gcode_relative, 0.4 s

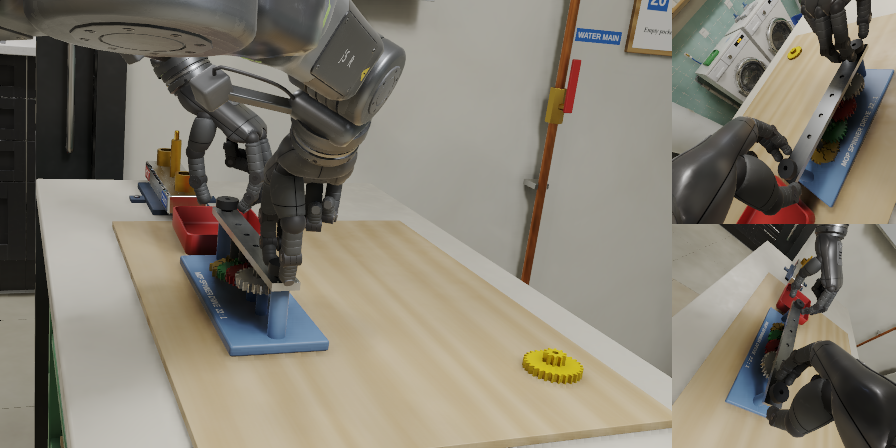R 439 -122 100, 0 0 -100, 13 99 0, 35, tips 15 22 125, 23 72 126, 6 72 126, -10 40 65, -22 39 59. L 438 103 100, 0 1 -100, -85 52 1, 36, tips 15 -21 124, 24 -72 125, 6 -72 125, -10 -40 64, -21 -39 57. Base. Camera 194 -827 355, 37 89 -28, 93 -36 10

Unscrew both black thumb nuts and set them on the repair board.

T1 G91 G1 X-0.1 Y-0.5 Z0.3 A-0.1 B0.1 C-23.5 S35.0
T1 M100 (ring) 0.0 -0.2 0.9
T1 M100 (little) 0.9 0.1 0.6
T2 G91 G1 X1.2 Y0.3 Z0.3 A0.1 B0.0 C-23.4 S35.7
T2 M100 (ring) 0.0 0.0 1.2
T2 M100 (little) -0.4 0.1 1.6
